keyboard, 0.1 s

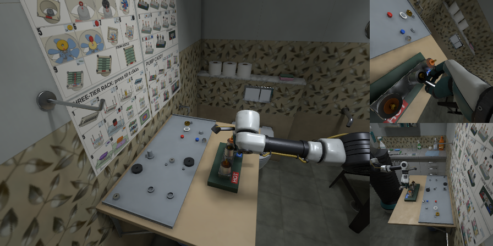R 210 533 599, 14 99 -4, 9 3 100, 13, tips 16 33 124, 24 60 125, 6 61 125, -10 43 56, -22 42 51. Base. Camera 638, -2 55 84, 100 3 0

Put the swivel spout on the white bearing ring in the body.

> f2 x13
